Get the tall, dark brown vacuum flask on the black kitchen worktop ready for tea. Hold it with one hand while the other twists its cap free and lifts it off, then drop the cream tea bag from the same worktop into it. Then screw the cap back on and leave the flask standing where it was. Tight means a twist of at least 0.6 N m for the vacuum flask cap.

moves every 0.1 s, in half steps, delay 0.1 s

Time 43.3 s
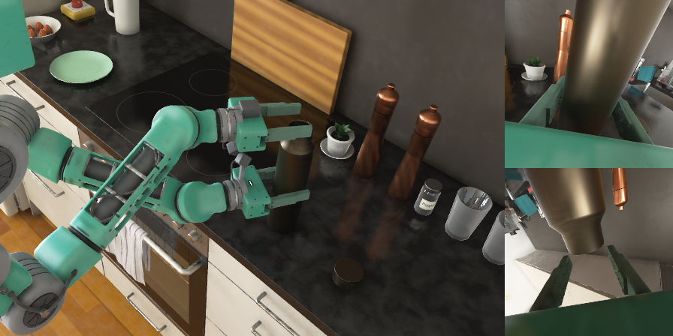C542 R541651448597500522478500597062e425683364 L545696450594499533533499406070e398661437

R508474496497502505500
R519474486490504510500
R534486472482506519500
R544506460475508526500
R550516455470508533500
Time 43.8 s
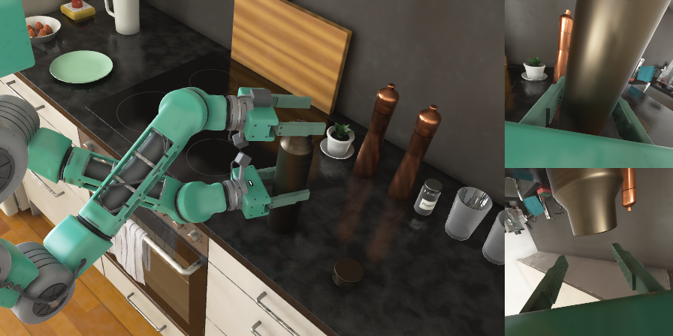C542 R548647442597515517481509598082e430681369 L545696450594499533533499406070e398661437

R552520453468508536500
R550518452470506537500
R549520453470504537500
R547522452470502537500
R543530454470500537500
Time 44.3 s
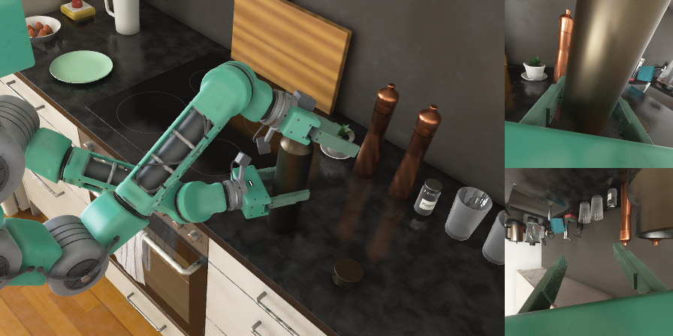C542 R561653430587550503479530593082e444673378 L545696450594499533533499406070e398661437

R535548459470492540500
R525568466472486541500
R516586472473478540500
R510598478475472541500
R509604480476468542500
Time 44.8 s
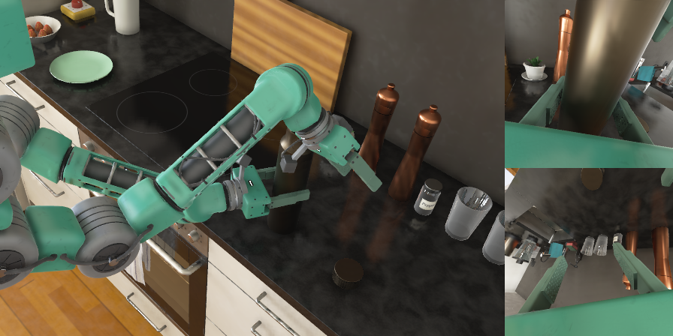C542 R567669422565576498456540580082e454667380 L545696450594499533533499406070e398661437

R509600480480468540500
R507604478482466541500
R507602478485464540500
R506598480487462540500
R505598479492462540500
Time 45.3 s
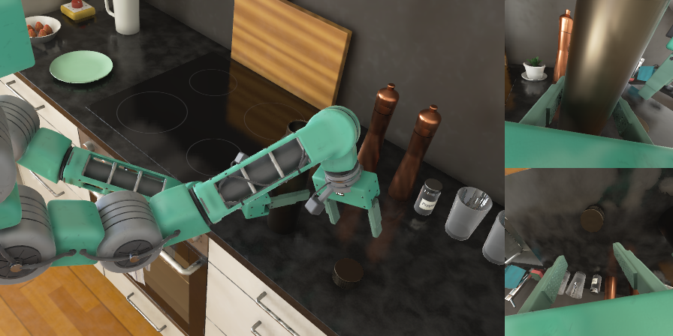C542 R570699415529596499418526551082e467661380 L545696450594499533533499406070e398661437

R506592480494464537500
R506588480495466535500
R505564486498474528500
R502542489499482519500
R501520496500490507500
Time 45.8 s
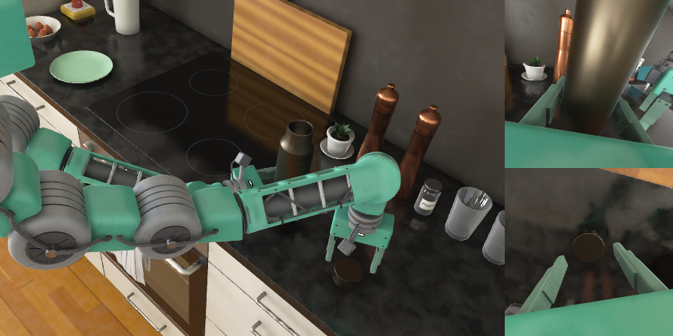C542 R571718411502600500404502528082e479653381 L545696450594499533533499406070e398661437

hold
hold
hold
hold
hold
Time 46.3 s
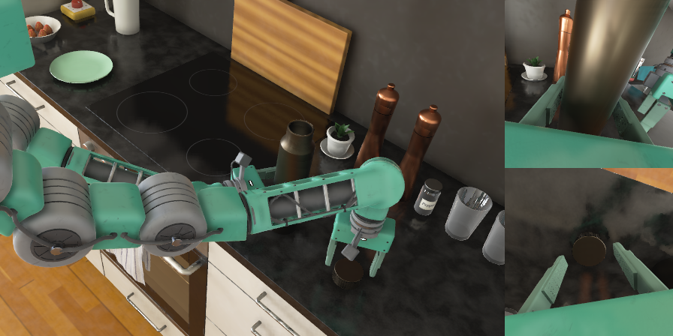C542 R571720411500600500403500525082e481652381 L545696450594499533533499406070e398661437

R502508501
R502520501
R502532501
R502536501500500500460
R499534502500500500460
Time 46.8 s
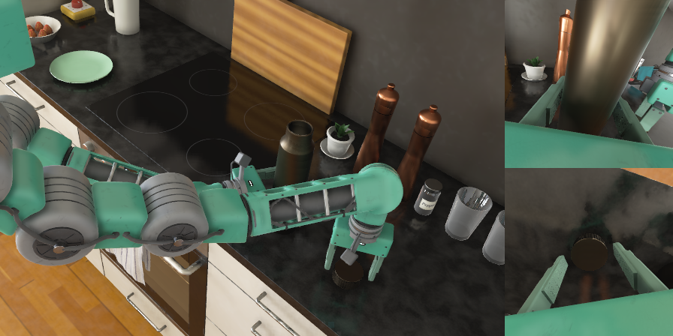C542 R571725411500600500403500525082e482652381 L545696450594499533533499406070e398661437

R500524500500500500460
R500514500
hold
R500500500500500500460
R500498500500500500460
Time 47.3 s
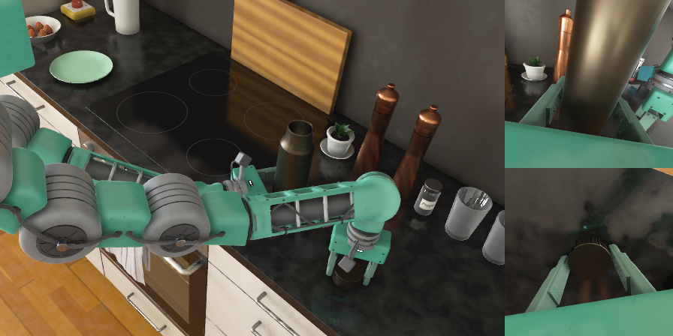C542 R571729411500600500403500525062e482653381 L545696450594499533533499406070e398661437

R500500500500500500490
R500500500500500500490
R500500500500500500490
hold
hold
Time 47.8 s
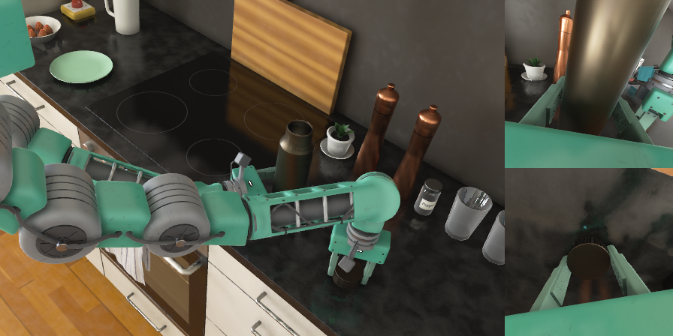C542 R571729411500600500403500525061e482653381 L545696450594499533533499406070e398661437

hold
hold
R500482500
R499462502
R498436503500494500500
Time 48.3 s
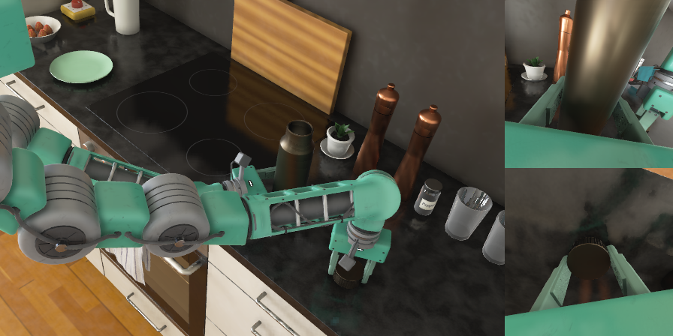C542 R571725411500600500403500525060e482652381 L545696450594499533533499406070e398661437

R494418505500488500500
R492398512500482500500
R488392514499478502500
R488390514499476502500
R488390514501474503500
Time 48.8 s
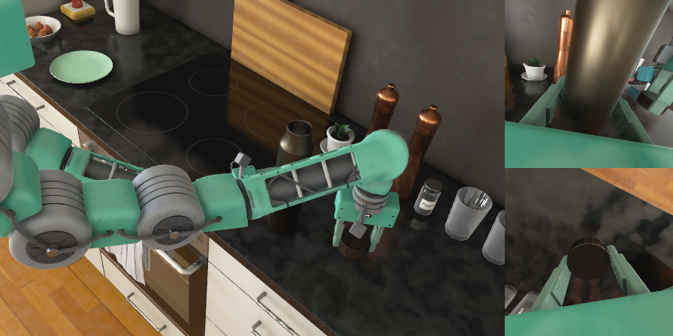C542 R569700414501600500400501509060e480647382 L545696450594499533533499406070e398661437

R487388515501474503500
R488388514500474500500
R488390514500474500500
R485392514500476500500
R480400522501480498500
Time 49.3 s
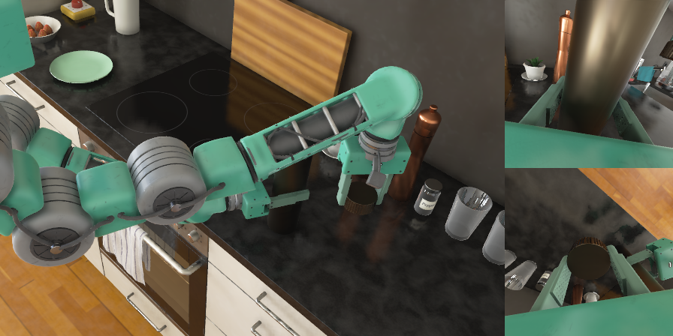C542 R566673417500600501401500488060e480636383 L545696450594499533533499406070e398661437

R471418536502484497500
R457442553506490492500
R446462565508496488500
R437476571510500490500
R441478569510500490500
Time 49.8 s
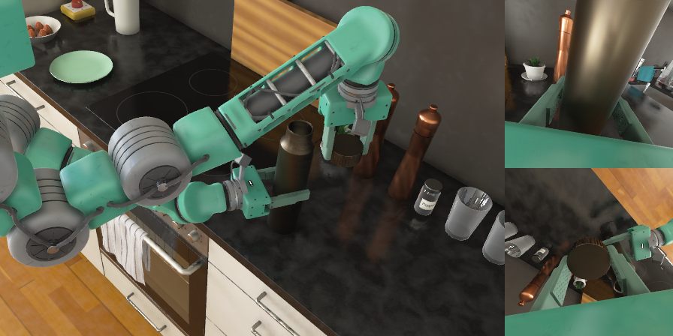C542 R554656432509599506403510479060e472631387 L545696450594499533533499406070e398661437

R446486558507500493500
R450498548
R452504542
R455506537500500500500
R466508528
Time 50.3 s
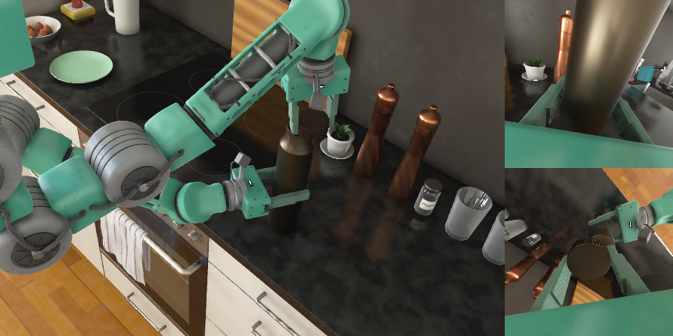C542 R541654444512599509403514479060e465635390 L545696450594499533533499406070e398661437

R476510520
R488510511
R498512503
R502512501500496500500
R503508502500494500500
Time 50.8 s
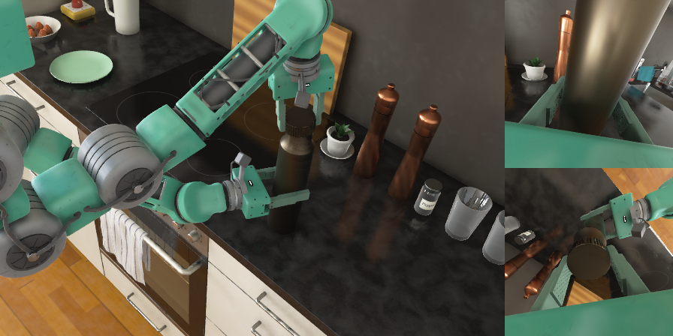C542 R537657447512599509403514479060e462637391 L545696450594499533533499406070e398661437

R505504503497490501500
R505504503496486502500
R503504502494482505500
R502504501492480509500
R500504500489476509500
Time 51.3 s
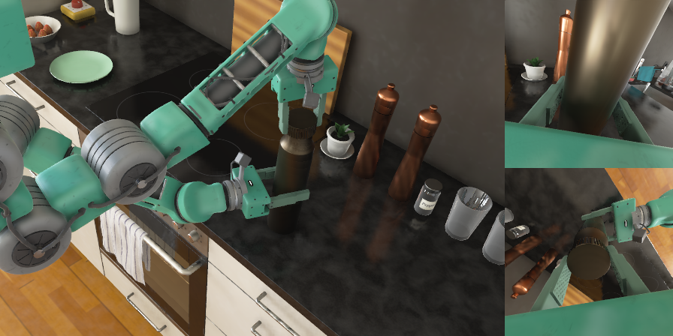C542 R538659448507600506407509464060e464634392 L545696450594499533533499406070e398661437

R500504500490476510500
R498504499492478509500
R499504497494482505500
R498504499498486503500
R498504499500492500500
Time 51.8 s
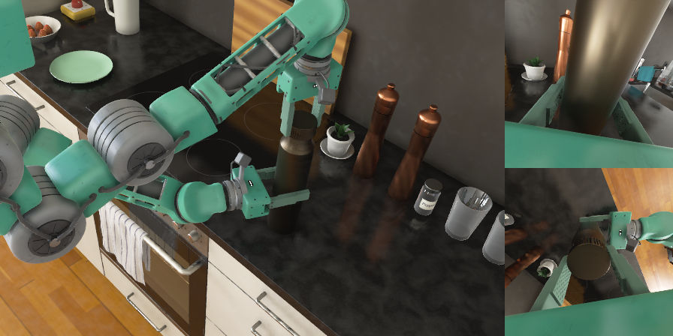C542 R538660448500600500415500447060e466627394 L545696450594499533533499406070e398661437

R498500499500496500500
R500500500
hold
hold
R500506500
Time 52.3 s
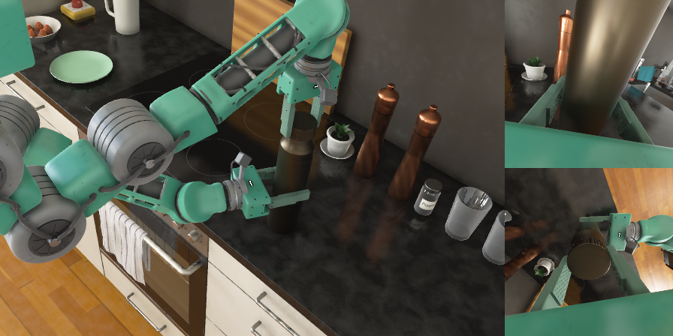C542 R538660448500600500416500446060e466627394 L545696450594499533533499406070e398661437

R500510500
R500514500
R500514500500506500500
R500512500500528500500
R500504500500556500500
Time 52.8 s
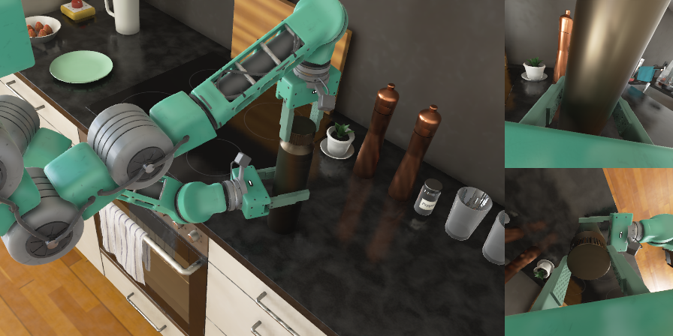C542 R538663448500600500411500454060e466630394 L545696450594499533533499406070e398661437

R500502500500582500500e502510501
R500502500500600500500e500506500
R500502500500606500500e500504500
R500502500500608500500e498502499
R500502500500608500500e498502499
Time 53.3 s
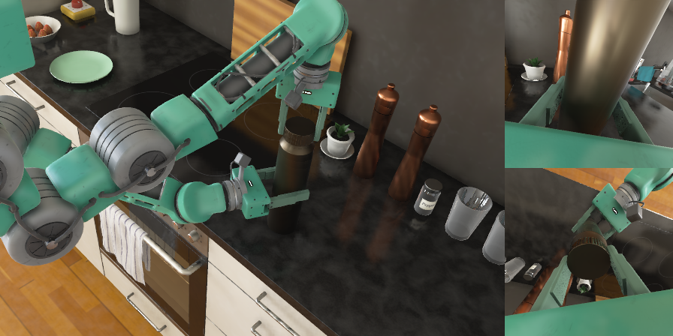C542 R538663448500600500407500538060e467631394 L545696450594499533533499405070e398661437

R500502500500610500500e498500499
R500502500500608500500e498502499
R500502500500608500500e498502499
R499502502500610500500e498502499
R499502502500608500500e498502499
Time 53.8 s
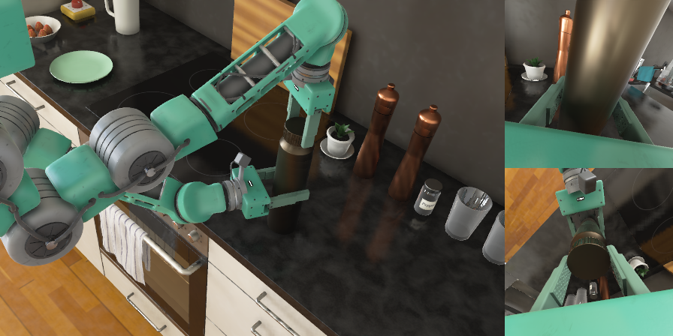C542 R538664447500600500472500596060e467631394 L545696450594499533533499406070e398661437

R499502502500610500500e500504500
R500502500500608500500e500502500
R500502500500608500500e498500499
R500502500500608500500e498500499
R499502502500608500500e498502499
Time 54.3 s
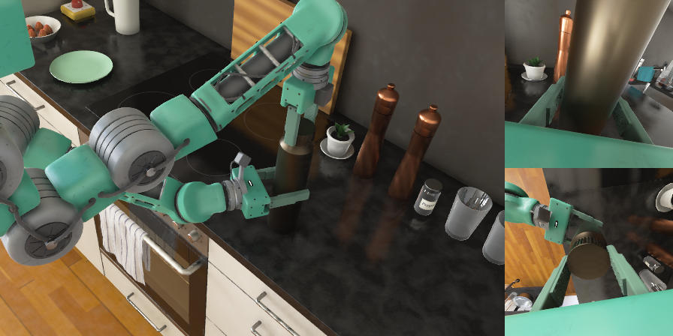C542 R538664448500600500573500568060e466631394 L545696450594499533533499406070e398661437

R499502502500608500500e500504500
R499502502500610500500e500504500
R500502500502608501500e498502499
R500502500502608501500e498502499
R500502500500608500500e500504500
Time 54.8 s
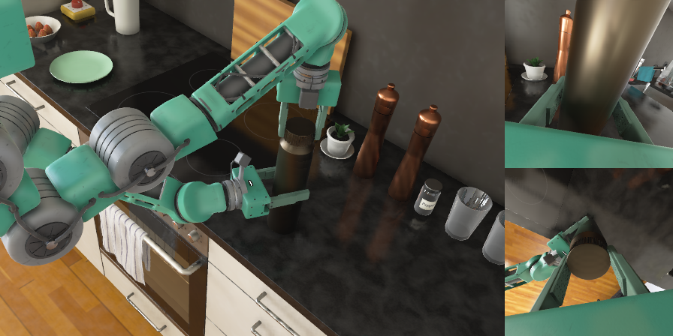C542 R538664447500600500597500476060e467632394 L545696450594499533533499406070e398661437

R499502502500598500500e498504499
R499502502500584500500e498502499
R500502500500568500500e498500499
R500502500502554501500
R500502500502544501500e498504499
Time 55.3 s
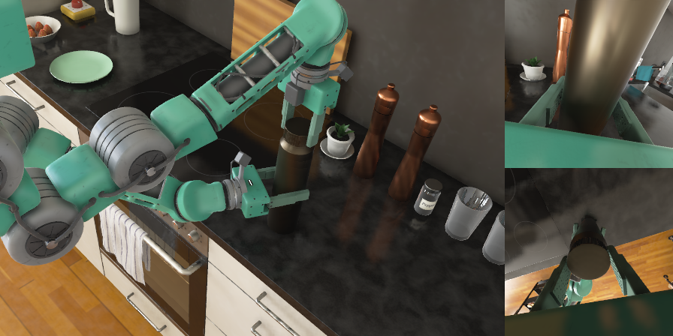C542 R538664448499600499560500420060e467631394 L546696451595499531531500405069e398662437

R500502500501534498500
R500502500501520498500e497502498 L498500499497498501490
L498500499497496501490e502498497
L500500500500494500490
L499500502500494500500
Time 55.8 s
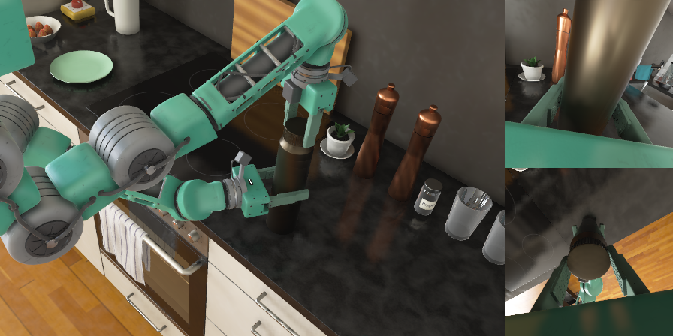C542 R538664447499600499549500413060e467631394 L546696450595499531531500405068e397662437

hold
hold
hold
R500504500501506498535 L499500502500494500532
hold
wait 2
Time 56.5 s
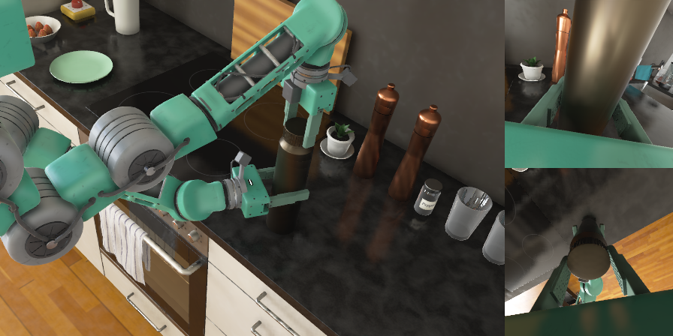C542 R538664447500600499549500413060e466631394 L546696450595499530530500405068e397662437

R502502501
hold
hold
hold
hold
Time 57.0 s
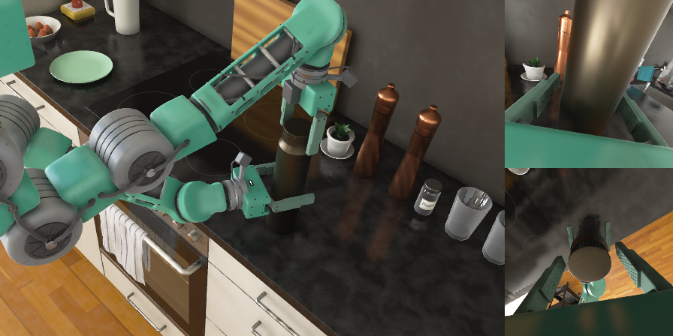C542 R538664448500600500546500411096e466632394 L546696450595499533533500405100e398661437

hold
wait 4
R500496500 L497500498
R500492500 L492500497
R498480499 L478502493
R497464498 L461500486
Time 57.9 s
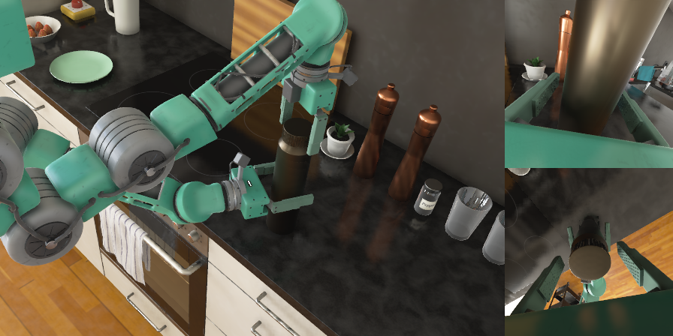C542 R538663448500600500546500411096e466631394 L544696450594499533533500406100e397662437

R492454494503500495500 L444502479
R483456486510500490500 L434500476
R470468477512500486500 L429500476
R461476468515500481500 L429502476
R457488468515500479500 L437500479
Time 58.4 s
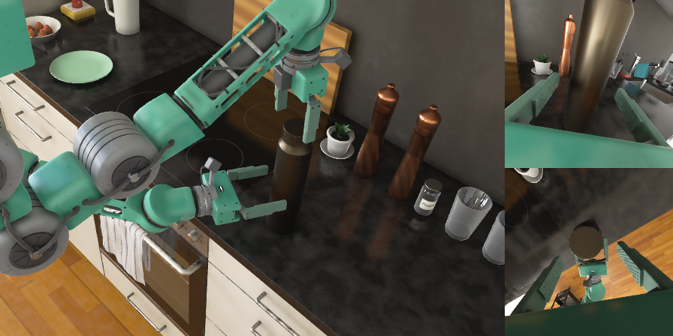C542 R533653444509599507546502411096e461631390 L528696444595500533533500405100e379675436

R453496466516500477500e444582457 L441500479e466516501
R453502463517500478500 L446500480e446516502
R451504462517500478500 L457498485e457518502
R453506463515500481500 L471502490
R465500473512500486500 L488496497
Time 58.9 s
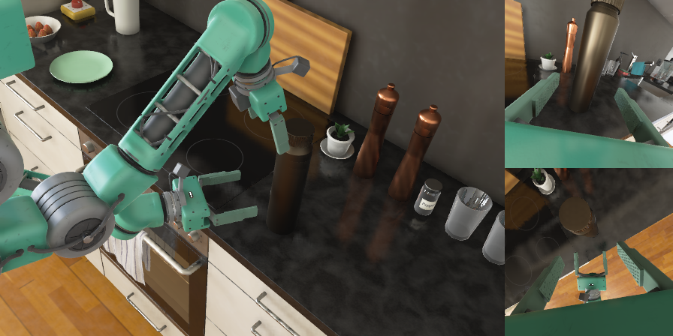C542 R519652434531592523547506412096e442655376 L514696439594500533533500406100e363682437

R478502483507500490500
R490504493
hold
hold
R500500500
